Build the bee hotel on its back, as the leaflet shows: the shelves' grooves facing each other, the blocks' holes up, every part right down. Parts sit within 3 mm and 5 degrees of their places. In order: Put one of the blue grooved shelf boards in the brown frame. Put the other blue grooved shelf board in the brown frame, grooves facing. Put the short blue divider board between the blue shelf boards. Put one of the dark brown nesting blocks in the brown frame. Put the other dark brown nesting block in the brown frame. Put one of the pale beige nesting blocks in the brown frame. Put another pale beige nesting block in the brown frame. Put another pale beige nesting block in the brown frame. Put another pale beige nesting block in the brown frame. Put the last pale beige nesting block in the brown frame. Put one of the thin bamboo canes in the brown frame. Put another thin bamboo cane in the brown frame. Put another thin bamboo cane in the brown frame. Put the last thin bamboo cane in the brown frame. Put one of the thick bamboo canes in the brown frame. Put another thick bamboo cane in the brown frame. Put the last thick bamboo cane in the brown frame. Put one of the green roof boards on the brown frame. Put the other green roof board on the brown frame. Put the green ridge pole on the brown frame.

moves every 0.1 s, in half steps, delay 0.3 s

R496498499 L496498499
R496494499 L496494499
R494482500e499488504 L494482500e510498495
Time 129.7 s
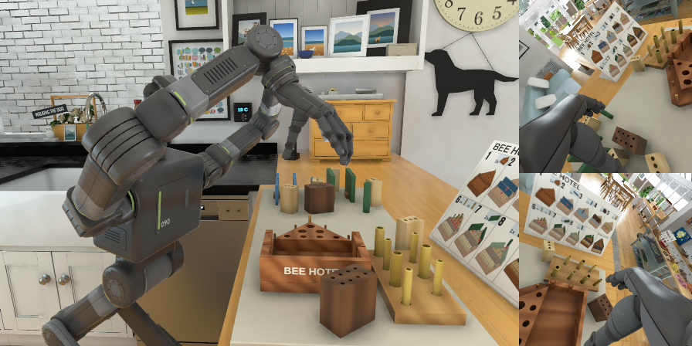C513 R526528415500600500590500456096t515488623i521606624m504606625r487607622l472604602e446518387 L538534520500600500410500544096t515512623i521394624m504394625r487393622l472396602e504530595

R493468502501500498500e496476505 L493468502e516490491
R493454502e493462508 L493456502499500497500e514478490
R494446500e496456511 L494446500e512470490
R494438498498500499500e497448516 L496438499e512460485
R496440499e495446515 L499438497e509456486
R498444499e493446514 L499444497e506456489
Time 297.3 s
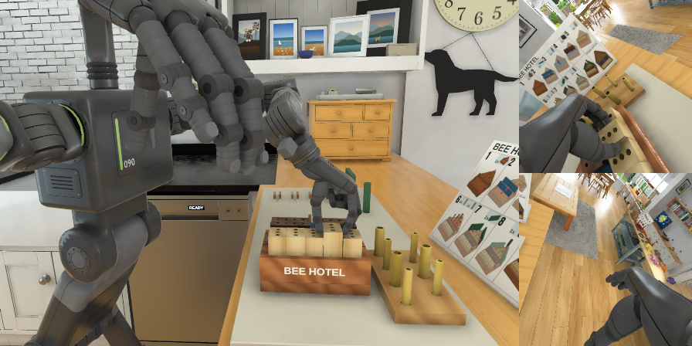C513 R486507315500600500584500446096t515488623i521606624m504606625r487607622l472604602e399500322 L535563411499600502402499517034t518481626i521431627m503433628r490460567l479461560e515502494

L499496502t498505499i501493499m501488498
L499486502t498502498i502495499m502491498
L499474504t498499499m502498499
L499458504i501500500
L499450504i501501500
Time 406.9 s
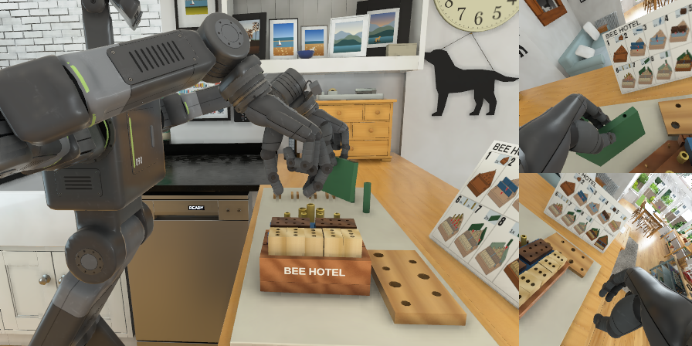C513 R512533376499600500600501494028t515525625i523568625m506568626r490540566l479539560e434505323 L548542464510598481407502463007t517462625i521438628m503441627r490460566l479461560e495494540

L492498474
hold
hold
hold
hold
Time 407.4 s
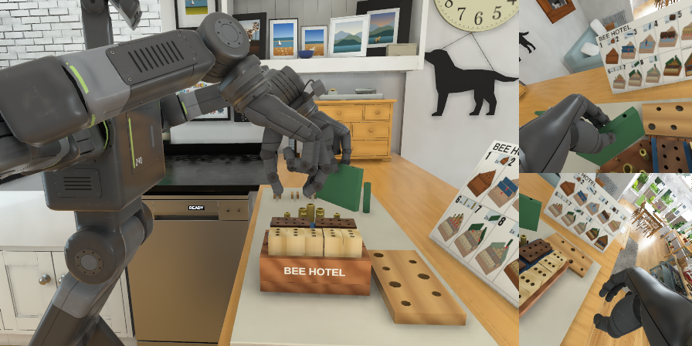C513 R512532376500600500600500494028t515525625i523568625m506568626r490540566l479539560e434505323 L546542451512598482410503457007t517462625i521438628m503441627r490460566l479461560e499493526

hold
L496500501499502496500
L493506502501504492500
L493520502501504490500
L493536502501506490500
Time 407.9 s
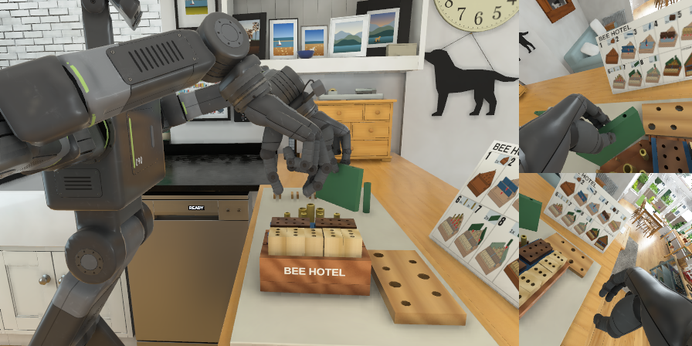C513 R512532375500600500600500494028t515525625i523568625m506568626r490540566l479539560e434505323 L545542451513597482409505458007t517462625i521438628m503441627r490460566l479461560e499493527

L495552502501504492500
L497558503e507526498
L499550504
L497536501
hold
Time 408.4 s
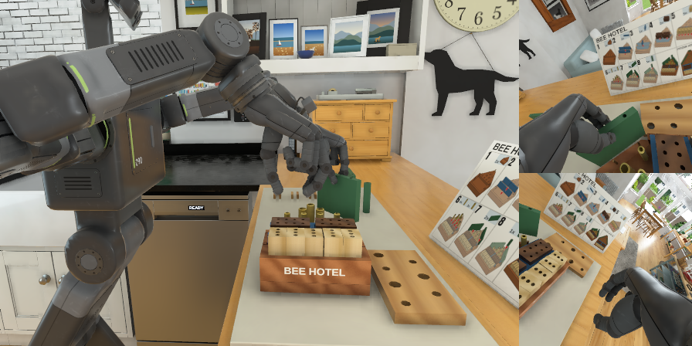C513 R512532376500600500600500494028t515525625i523568625m506568626r490540566l479539560e434505323 L545553451519597483409511461007t517462625i521438628m503441627r490460566l479461560e500497527

L497506501
hold
hold
L497496503
hold
L498498506
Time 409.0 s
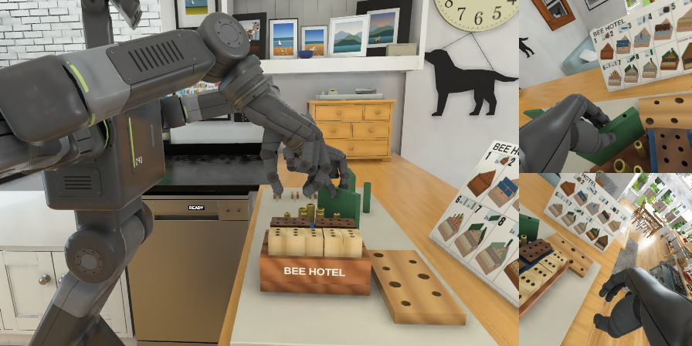C513 R512532376500600500600500494028t515525625i523568625m506568626r490540566l479539560e434505323 L545557451519597483409511461007t517462625i521438628m503441627r490460566l479461560e500500527

L498502506
L498504506
L497504503
L499504502
L497502501
L497502501
hold
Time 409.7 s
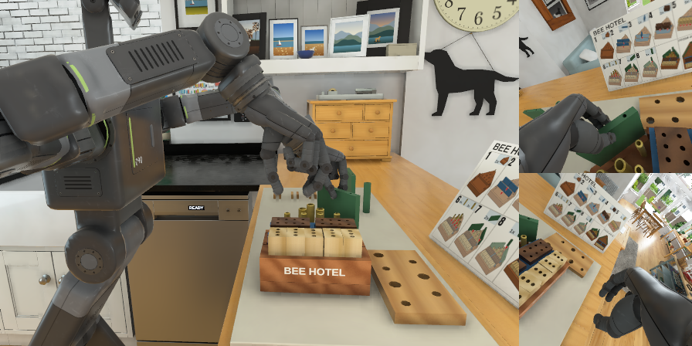C513 R512532376500600500600500494028t515525625i523568625m506568626r490540566l479539560e434505323 L545558451519597483409511461007t517462625i521438628m503441627r490460566l479461560e500501527

L499500504
L499500504
L499504504
L497508501
L497510501
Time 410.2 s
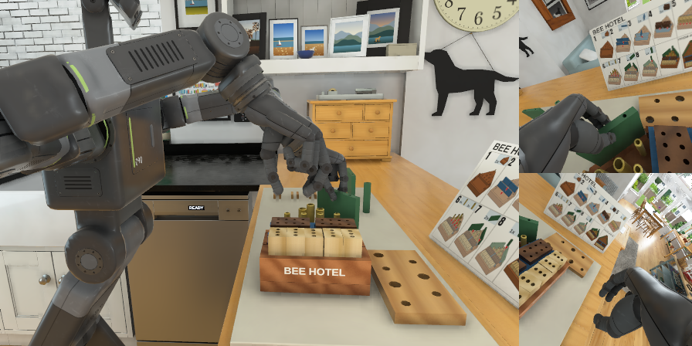C513 R512532376500600500600500494028t515525625i523568625m506568626r490540566l479539560e434505323 L545559451519597483409511461007t517462625i521438628m503441627r490460566l479461560e501501527

L497510501
L499510504
L497510503
L497510503
L497510501
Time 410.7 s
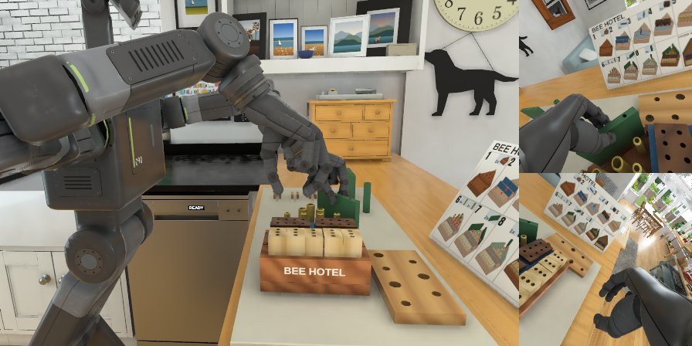C513 R512532376500600500600500494028t515525625i523568625m506568626r490540566l479539560e434505323 L545562451519597483409511461007t517462625i521438628m503441627r490460566l479461560e501503527

L499510502
L499510502e501502498
L499510504e500500500
L497506503
hold
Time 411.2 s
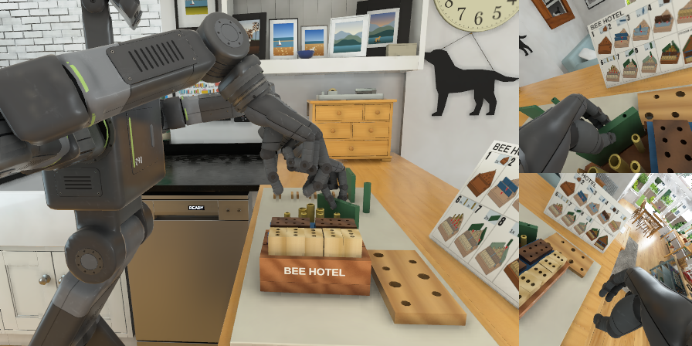C513 R512532376500600500600500494028t515525625i523568625m506568626r490540566l479539560e434505323 L545565451519597483408511461007t517462625i521438628m503441627r490460566l479461560e501505527

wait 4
L499498504
hold
hold
Lt495496498i500514496m501515493
Lt498498499i500507498m501507497
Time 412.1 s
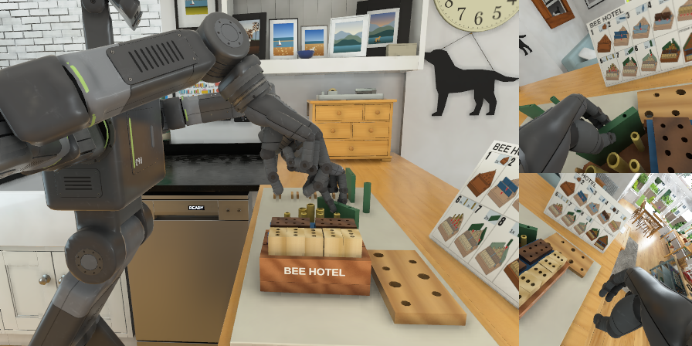C513 R512532376500600500600500494028t515525625i523568625m506568626r490540566l479539560e434505323 L545566451519597483409511461007t517462625i521438628m503441627r490460566l479461560e501505526

Lt500499500i500499500m500499500
Lt501497500i499496501m500496501
Lt500498499i499496500m500496500
Lt500500499i499497500m500497500
Lt500502499i499497499m500497499
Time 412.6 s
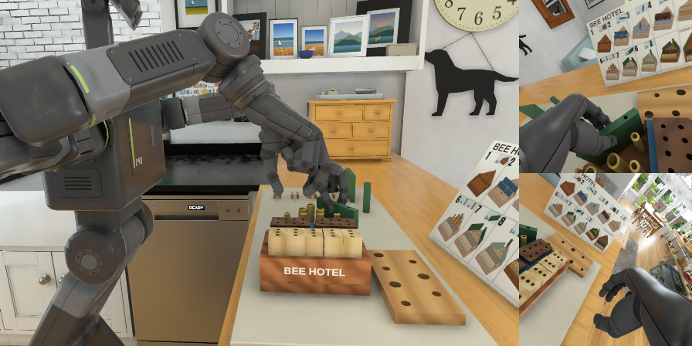C513 R512532376500600500600500494028t515525625i523568625m506568626r490540566l479539560e434505323 L545566451519597483409511461012t518465626i520436628m503439627r490460566l479461560e501505527

Lt498508499i501494499m501493500
L499494504i502497498m502494499
L499478504i503500498m502498499
L497462503t499502500i503502499m502501499
L497454501t499500500
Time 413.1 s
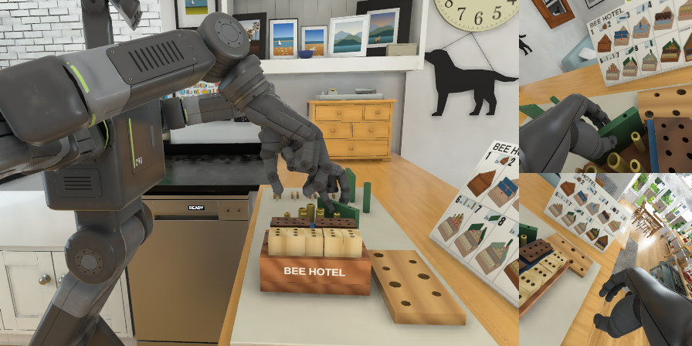C513 R512532376500600500600500494028t515525625i523568625m506568626r490540566l479539560e434505323 L545566451519597483409511461023t516470625i521432627m504433626r490460566l479461560e501505527

L497458501i501501500m501501500
L499470502
Li500501500m500501500
hold
hold
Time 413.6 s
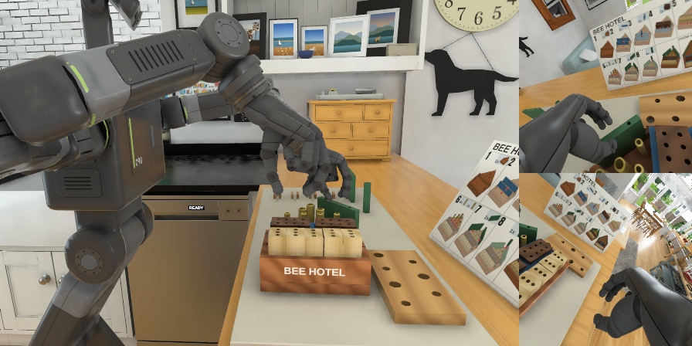C513 R512532376500600500600500494028t515525625i523568625m506568626r490540566l479539560e434505323 L545558451519597483409511461023t515472625i524434626m506434626r490460566l479461560e500501528

L503498520500502500500t500504500i500496500m500496500e496496518
L511498542502506501500e490494539
L522498574503510503500e482496568
L532498596504512506500e474498584
L538496613504512506500e466502594
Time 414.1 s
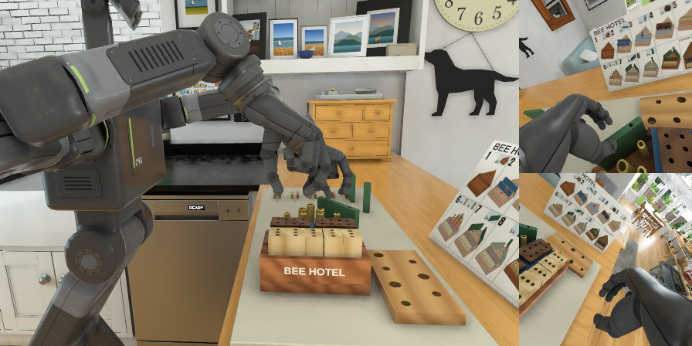C513 R512533375500600500600500494028t515525625i523568625m506568626r490540566l479539560e434505323 L546557455518597483408511462028t515475625i524432626m506432625r490460566l479461560e500500531

L539498618505514504500e460504594
L539498618507514505500e456502588
L539498618507514505500e455502579
L540496620507514505500
L538496620507516505500
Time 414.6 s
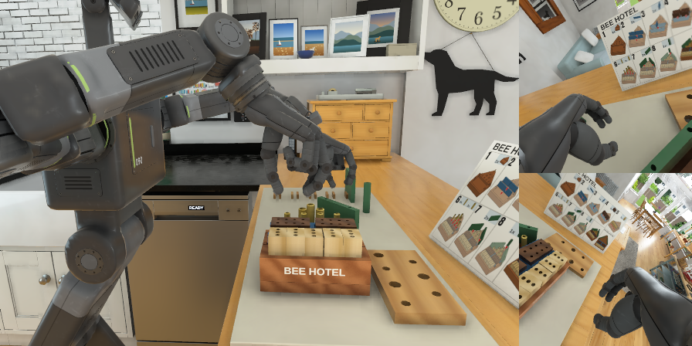C513 R512532376500600500600500494028t515525625i523568625m506568626r490540566l479539560e434505323 L555558480512598485404508473031t515476625i524430626m506431626r490460566l479461560e491500552

L538498620507516505500
L541498619507514505500e462508546
L541498619508514503500e468508537
L539498618508514503500e472506530
L537500617508516503500e479512524
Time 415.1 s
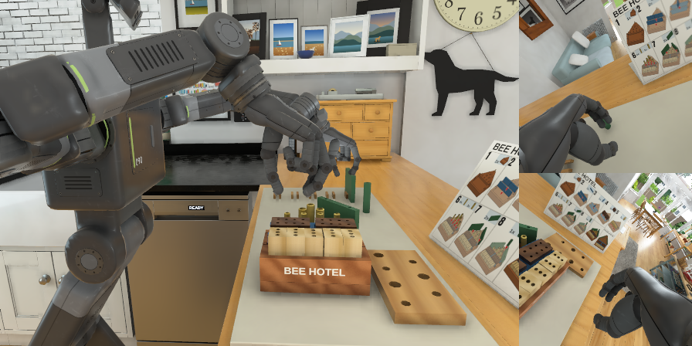C513 R512532376500600500600500494028t515525625i523568625m506568626r490540566l479539560e434505323 L565558509506599490401505486031t515476625i524430626m506431626r490460566l479461560e481503567

L539502618508516503500e483512517
L539508616508514503500e493514508
L539512616508514503500
L537516611508514503500
L532518601506514500500
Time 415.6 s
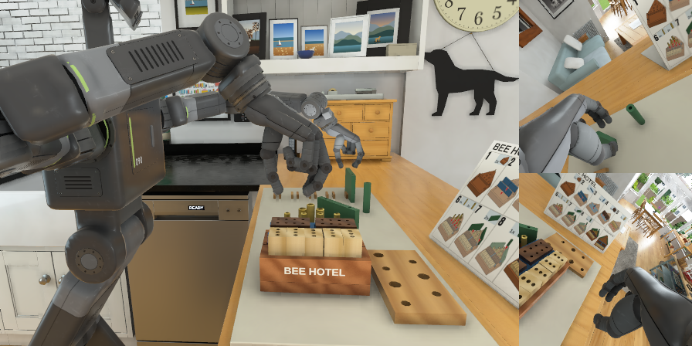C513 R512532376500600500600500494028t515525625i523568625m506568626r490540566l479539560e434505323 L574558537502600495400502498031t515476625i524430626m506431626r490460566l479461560e477505572

L523522572506510500500
L512524545504506499500
L505516517
hold
L498498499
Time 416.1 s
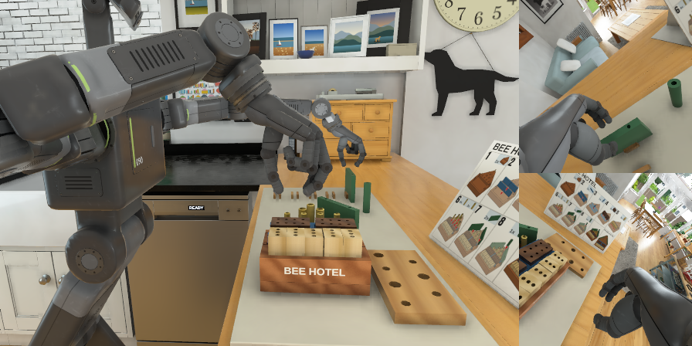C513 R512532376500600500600500494028t515525625i523568625m506568626r490540566l479539560e434505323 L582564559500600499400500508031t515476625i524430626m506431626r490460566l479461560e480511570

hold
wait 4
L497496497
hold
hold
hold
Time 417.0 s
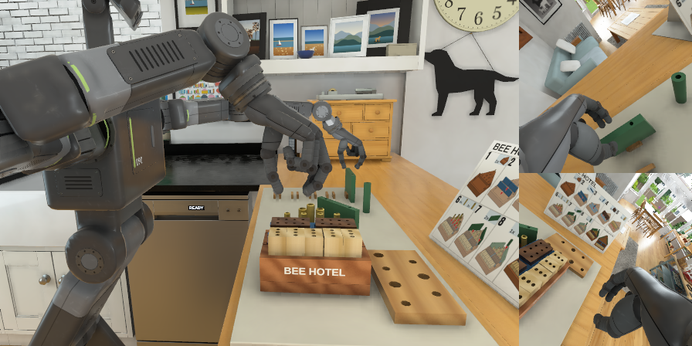C513 R512532376500600500600500494028t515525625i523568625m506568626r490540566l479539560e434505323 L582565559501600500400501508031t515476625i524430626m506431626r490460566l479461560e480511570

L498514499
L498530499499500502500
L498540499
L498536499
L498522499
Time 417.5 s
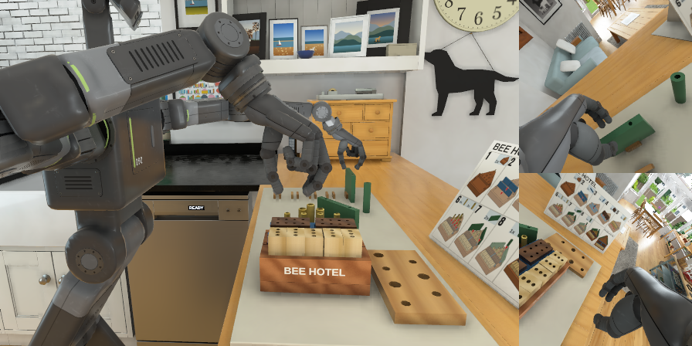C513 R512532376500600500600500494028t515525625i523568625m506568626r490540566l479539560e434505323 L582568559500600500400500508031t515476625i524430626m506431626r490460566l479461560e480513569

hold
hold
hold
Lt502483499i498509500m498510501
L498498499m498511500
R498498499 Li498509500m498512499
